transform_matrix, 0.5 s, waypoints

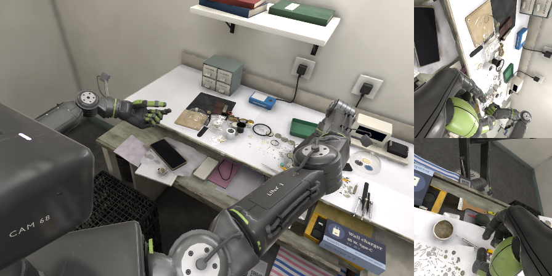R 318 -660 929, 6 -9 -99, -43 90 -11, 5, tips 17 33 106, 18 62 107, 6 43 74, -10 40 66, -21 39 60. L 544 -233 1079, -32 -91 27, -34 38 86, 13, tips 15 -27 125, 15 -67 126, 6 -44 74, -10 -40 66, -21 -39 59. Camera -110 -171 1544, 71 -23 -67, -25 -97 7
right matrix: -0.901 -0.430 0.060 0.318 -0.434 0.896 -0.091 -0.660 -0.015 -0.108 -0.994 0.929; gripper: 0.005; thumb: 0.017 0.033 0.106; index: 0.018 0.062 0.107; middle: 0.006 0.043 0.074; ring: -0.010 0.040 0.066; little: -0.021 0.039 0.060
left matrix: 0.881 -0.344 -0.324 0.544 -0.183 0.383 -0.905 -0.233 0.436 0.857 0.275 1.079; gripper: 0.013; thumb: 0.015 -0.027 0.125; index: 0.015 -0.067 0.126; middle: 0.006 -0.044 0.074; ring: -0.010 -0.040 0.066; little: -0.021 -0.039 0.059

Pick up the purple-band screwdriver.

right matrix: -0.902 -0.428 0.059 0.317 -0.431 0.898 -0.090 -0.657 -0.014 -0.106 -0.994 0.929; thumb: 0.017 0.032 0.107; index: 0.018 0.061 0.107; middle: 0.006 0.043 0.075; ring: -0.010 0.041 0.066
left matrix: 0.881 -0.344 -0.324 0.544 -0.183 0.384 -0.905 -0.233 0.436 0.857 0.276 1.079; gripper: 0.012; thumb: 0.015 -0.027 0.124; index: 0.015 -0.066 0.125; middle: 0.006 -0.044 0.075; little: -0.021 -0.039 0.060
